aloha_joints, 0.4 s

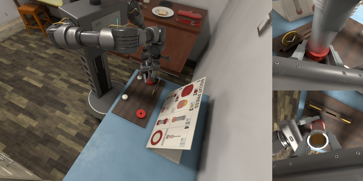R joints 105 -15 -106 86 -71 16 -38, 444 95 121, 0 0 -100, 77 -64 0, 49. L joints 8 38 -48 130 -3 -41 -146, 443 93 26, 70 -59 -41, -64 -76 -1, 56. Torso joints 676. Base. Camera 760 -488 790, -36 47 -81, 75 66 5
[0.133, 0.664, -0.840, 2.260, -0.051, -0.722, -2.545, 0.51, 1.836, -0.256, -1.844, 1.507, -1.245, 0.278, -0.671, 0.45, 0.676, 0.000, 0.000, 0.000]

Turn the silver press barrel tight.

[0.128, 0.662, -0.838, 2.260, -0.049, -0.720, -2.546, 0.42, 1.841, -0.259, -1.850, 1.508, -1.239, 0.284, -0.722, 0.36, 0.675, 0.000, 0.000, 0.000]
